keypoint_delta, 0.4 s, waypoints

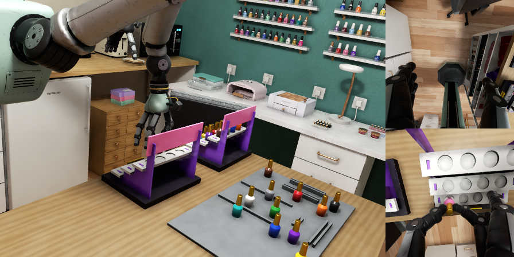R -47 419 1014, 13 99 -10, -65 1 -76, 9, tips 0 -14 145, 23 78 145, 0 12 147, -23 78 145. L -268 240 1469, 0 100 0, 79 0 -61, 126, tips 0 76 145, 23 -74 147, 0 -74 147, -23 -74 147. Base. Camera 1397, 5 34 94, 99 -14 0

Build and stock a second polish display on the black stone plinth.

R500507500494501494505501507t500512495i500500500m500480491r500500500 L499499499500501501500501501 B500500500
